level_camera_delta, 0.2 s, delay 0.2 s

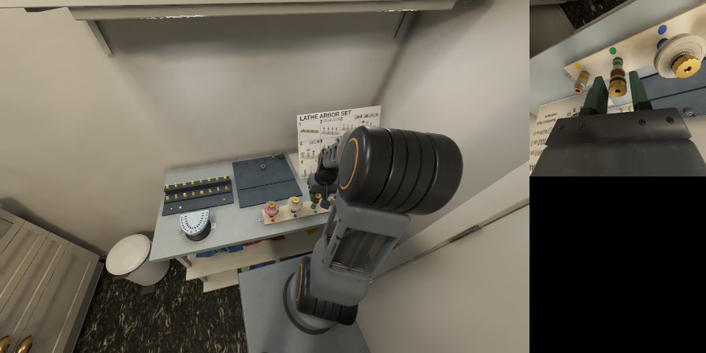R 207 563 402, 0 100 0, -100 0 -1, 36. Base. Camera 664, 0 75 67, 100 0 0

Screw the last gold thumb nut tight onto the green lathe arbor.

R501501502500499500498 B500500500
